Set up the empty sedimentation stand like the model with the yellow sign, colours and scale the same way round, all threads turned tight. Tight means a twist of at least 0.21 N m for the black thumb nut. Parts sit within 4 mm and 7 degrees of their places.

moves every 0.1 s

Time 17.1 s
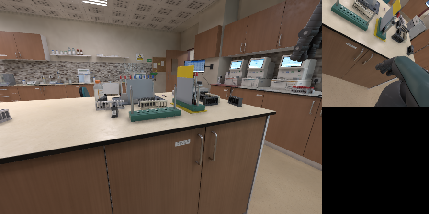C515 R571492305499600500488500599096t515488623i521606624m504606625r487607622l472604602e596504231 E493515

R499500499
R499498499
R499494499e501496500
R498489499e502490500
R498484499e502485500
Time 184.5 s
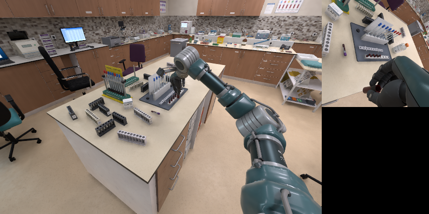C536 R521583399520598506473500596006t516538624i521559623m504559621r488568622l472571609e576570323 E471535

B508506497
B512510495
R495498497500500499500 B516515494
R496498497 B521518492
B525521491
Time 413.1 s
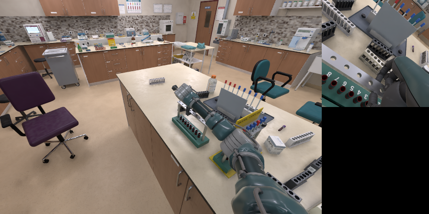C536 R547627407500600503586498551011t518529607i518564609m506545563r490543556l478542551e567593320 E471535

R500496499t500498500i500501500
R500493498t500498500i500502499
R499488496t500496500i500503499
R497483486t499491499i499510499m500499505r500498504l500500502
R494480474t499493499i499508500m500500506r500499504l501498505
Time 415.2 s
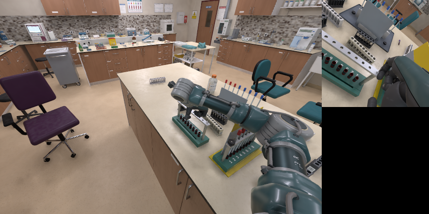C536 R540607375500600503586498551023t517520606i517573608m506543574r490540566l478539560e588571313 E471535

B468503512
B461503515
B454504517
B448505519
B444505520
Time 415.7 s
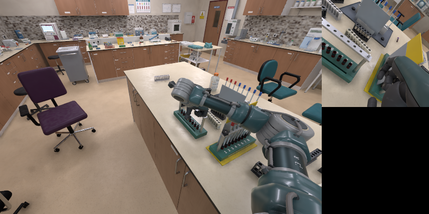C536 R540607375500600503586498551023t517520606i517573608m506543574r490540566l478539560e587571314 E471535

B440505522
B437505523
B434506525
B432506525
B431506525
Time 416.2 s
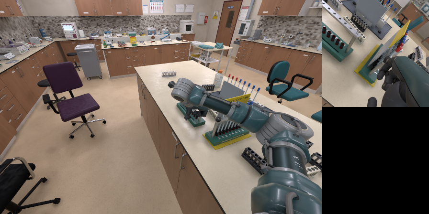C536 R540607375500600504586498551023t517520606i517573608m506543574r490540566l478539560e587571314 E471535

B432505525
B434505525
B436505524
B439505522
B443505521
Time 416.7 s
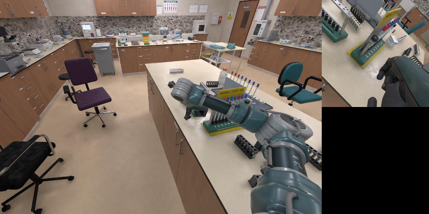C536 R540607375500600504586498551023t517520606i517573608m506543574r490540566l478539560e587571315 E471535

B448505519
B454504517
B460504515
B466503513
B474503510
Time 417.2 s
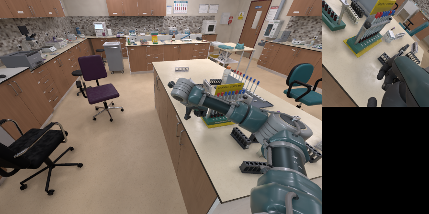C536 R540607376500600504586498551023t517520606i517573608m506543574r490540566l478539560e586571316 E471535

B482502507
B490501503
hold
B499498501
B497495502
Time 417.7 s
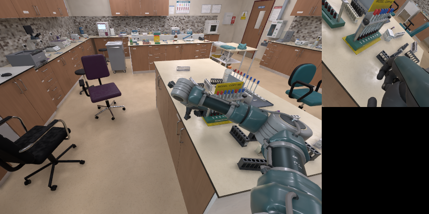C536 R540607376500600504586498551023t517520606i517573608m506543574r490540566l478539560e587571315 E471535

B495491504
B493488505
B491485506
B489482507
B488479508
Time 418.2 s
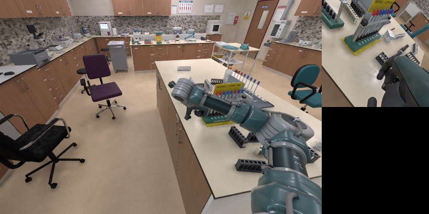C536 R541607375500600504586498551023t517520606i517573608m506543574r490540566l478539560e588571315 E471535

B487476510
B486474511
B484471512
B483468512
B481466513
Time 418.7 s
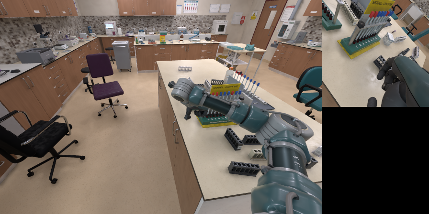C536 R540607375500600504586498551023t517520606i517573608m506543574r490540566l478539560e588571315 E471535

R500499498 B480464515
B479461516
B478459516
B477457517
B476456518
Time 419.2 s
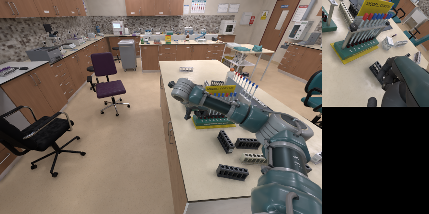C536 R540607375500600504586498551023t517520606i517573608m506543574r490540566l478539560e587571315 E471535

B476454519
B475453519
B474451519
B473451519
B473450520
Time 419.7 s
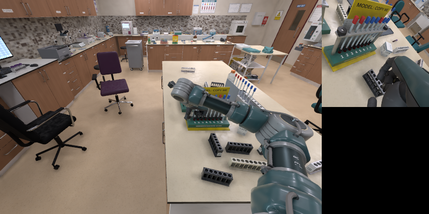C536 R540607375500600504586498551023t517520606i517573608m506543574r490540566l478539560e587571315 E471535

B473449520
B472448521
B472449521
B472449521
B473449520
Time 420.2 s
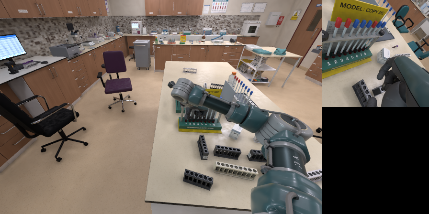C536 R540607375500600504586498551023t517520606i517573608m506543574r490540566l478539560e587571315 E471535

B473449520
B473449520
B473450520
B474451520
B475453519
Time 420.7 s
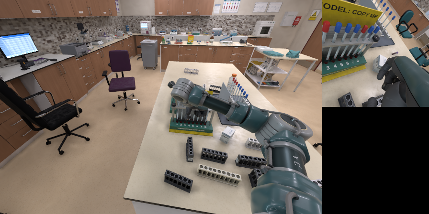C536 R540607375500600504586498551023t517520606i517573608m506543574r490540566l478539560e587571315 E471535

B475454518
B476456518
B477457517
B478459516
B479461515
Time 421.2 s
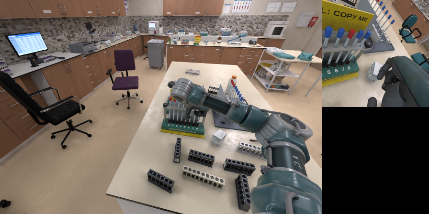C536 R540607375500600504586498551023t517520606i517573608m506543574r490540566l478539560e587571315 E471535

B480463515
B481466514
B482468513
B484471512
B485473511
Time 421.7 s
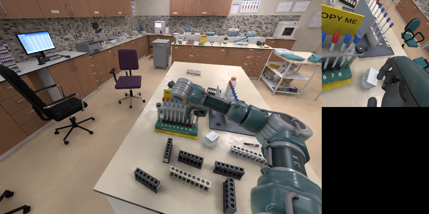C536 R540607375500600504586498551023t517520606i517573608m506543574r490540566l478539560e586571315 E471535

B487476510
B489479509
B490482507
B491485506
B493488505
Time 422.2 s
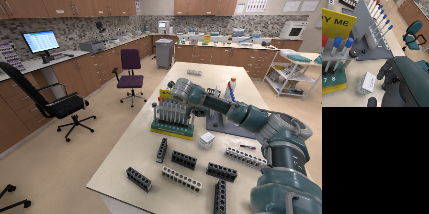C536 R540607375500600504586498551023t517520606i517573608m506543574r490540566l478539560e586571315 E471535

B495491504
B497494502
hold
B498499501
B494497502
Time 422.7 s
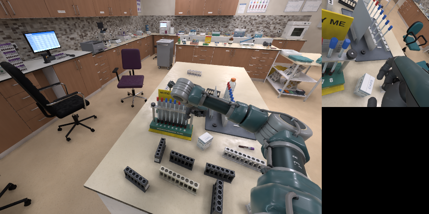C536 R540607375500600504586498551023t517520606i517573608m506543574r490540566l478539560e587571315 E471535

B489493504
B484489506
B479486508
B474483510
B470480512
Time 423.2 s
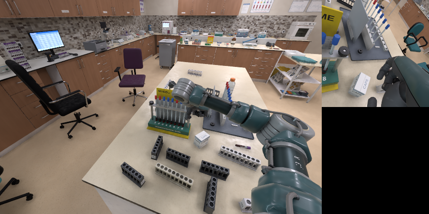C536 R541607375500600504586498551023t517520606i517573608m506543574r490540566l478539560e588571314 E471535

B466478514
B462475516
B458473517
B454470518
B451468519
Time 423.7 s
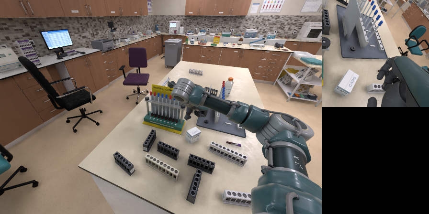C536 R541607375500600504586498551023t517520606i517573608m506543574r490540566l478539560e588571314 E471535

B448466521
B445464522
B443463523
B441461524
B440460524
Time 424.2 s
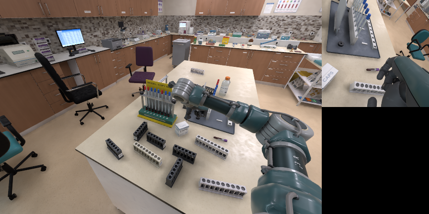C536 R540607375500600504586498551023t517520606i517573608m506543574r490540566l478539560e587571315 E471535

B439459525
B438459525
B437458525
B437458525
B438459525
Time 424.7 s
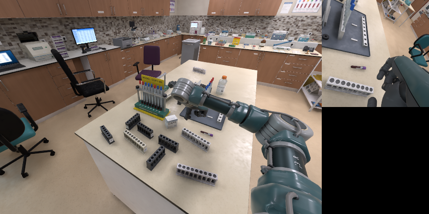C536 R540607375500600504586498551023t517520606i517573608m506543574r490540566l478539560e587571315 E471535

B439460525
B440460525
B441461524
B443462523
B445464522
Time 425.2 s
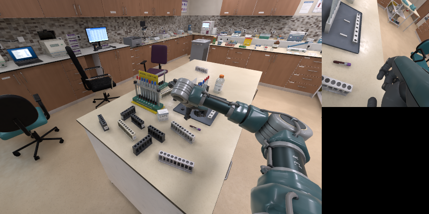C536 R540607375500600504586498551023t517520606i517573608m506543574r490540566l478539560e587571315 E471535

B448466521
B450468520
B454470518
B457472517
B462475515
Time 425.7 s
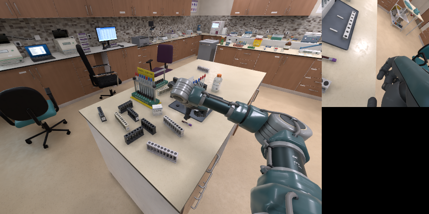C536 R540607375500600504586498551023t517520606i517573608m506543574r490540566l478539560e586571315 E471535

B465478514
B470480512
B474483511
B479486509
B483490507
